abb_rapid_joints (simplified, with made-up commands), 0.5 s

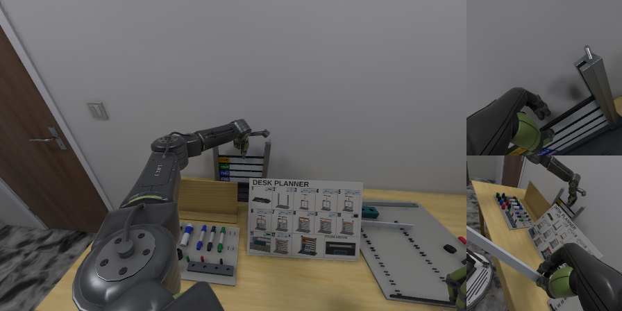R joints 82 41 -63 101 108 -81 -19, 423 -84 332, -15 0 -99, 13 99 -2, 0, tips 15 41 124, 24 54 126, 6 54 125, -10 43 56, -22 42 51. L joints 85 67 -87 64 56 -60 56, 567 619 230, 5 5 -100, -65 -76 -8, 23, tips 15 -28 124, 24 -66 125, 6 -66 125, -10 -40 60, -21 -39 54. Torso joints 466. Base. Head 52 32. Camera 79 73 677, 52 67 -53, 79 -61 0
T_ROB_R: MoveAbsJ [81.6,40.8,-63.1,101.3,108.1,-81.2,-18.6], v10, fine, tool0;
T_ROB_R: g_MoveTo 0.0;
T_ROB_R: Set_thumb [15.0,41.0,124.1];
T_ROB_R: Set_index [23.7,53.8,125.8];
T_ROB_R: Set_middle [5.9,54.0,124.7];
T_ROB_R: Set_ring [-10.2,42.5,56.2];
T_ROB_R: Set_little [-21.8,41.6,50.7];
T_ROB_L: MoveAbsJ [84.8,66.8,-87.0,63.9,55.9,-60.4,56.0], v10, fine, tool0;
T_ROB_L: g_MoveTo 22.7;
T_ROB_L: Set_thumb [15.0,-28.1,124.1];
T_ROB_L: Set_index [23.6,-65.6,125.2];
T_ROB_L: Set_middle [6.2,-65.9,125.2];
T_ROB_L: Set_ring [-9.8,-40.4,59.5];
T_ROB_L: Set_little [-21.3,-39.0,53.8];
Set_torso [465.9];
Set_base [0.0,0.0,0.0];
Set_head [52.4,31.7];

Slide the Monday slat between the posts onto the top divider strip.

T_ROB_R: MoveAbsJ [85.6,14.0,-66.2,77.4,116.6,-89.3,-28.5], v300, fine, tool0;
T_ROB_R: g_MoveTo 0.1;
T_ROB_R: Set_thumb [24.0,89.1,90.1];
T_ROB_R: Set_index [15.7,21.8,105.8];
T_ROB_R: Set_middle [4.1,28.6,107.3];
T_ROB_R: Set_ring [-10.5,42.0,56.0];
T_ROB_R: Set_little [-21.4,41.6,50.6];
T_ROB_L: MoveAbsJ [90.0,76.6,-86.9,88.6,53.7,-72.7,64.6], v200, fine, tool0;
T_ROB_L: g_MoveTo 22.8;
T_ROB_L: Set_thumb [14.6,-28.0,124.2];
T_ROB_L: Set_index [23.8,-65.8,125.1];
T_ROB_L: Set_middle [6.1,-65.8,125.1];
T_ROB_L: Set_ring [-9.7,-41.9,64.4];
T_ROB_L: Set_little [-21.5,-39.1,58.2];
Set_base [0.1,-0.1,0.0];
